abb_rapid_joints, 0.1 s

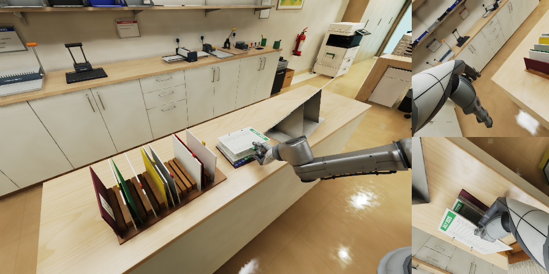R joints 56 84 -95 113 1 -24 -84, 661 -381 72, 96 25 -11, -11 -1 -99, 0, tips 18 45 134, 18 58 135, 7 49 67, -11 47 60. L joints 0 84 45 129 91 -99 35, 429 499 378, 0 0 -100, -100 -1 0, 104, tips 9 10 133, 25 -112 135, 6 -113 135, -11 -113 131. Torso joints 736. Base. Head -14 38. Camera 137 -21 587, 76 -19 -62, -24 -97 0
T_ROB_R: MoveAbsJ [56.4,83.7,-95.5,112.9,1.2,-23.7,-84.5], vmax, fine, tool0;
T_ROB_R: g_MoveTo 0.0;
T_ROB_R: Set_thumb [17.6,44.6,133.7];
T_ROB_R: Set_index [18.0,57.6,135.4];
T_ROB_R: Set_middle [6.9,48.5,67.4];
T_ROB_R: Set_ring [-10.7,47.1,60.2];
T_ROB_L: MoveAbsJ [-0.2,84.3,45.2,128.7,91.3,-99.0,35.3], vmax, fine, tool0;
T_ROB_L: g_MoveTo 103.7;
T_ROB_L: Set_thumb [8.8,10.0,133.1];
T_ROB_L: Set_index [24.9,-112.4,134.9];
T_ROB_L: Set_middle [6.5,-112.6,135.3];
T_ROB_L: Set_ring [-11.3,-113.2,131.3];
Set_torso [735.6];
Set_base [0.0,0.0,0.0];
Set_head [-13.9,37.9];

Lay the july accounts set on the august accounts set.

T_ROB_R: MoveAbsJ [60.3,83.3,-99.4,113.3,6.0,-24.4,-87.6], vmax, fine, tool0;
T_ROB_R: Set_thumb [18.6,55.6,129.2];
T_ROB_R: Set_index [20.0,45.6,129.9];
T_ROB_R: Set_middle [6.9,48.5,67.2];
Set_base [0.1,0.0,0.0];
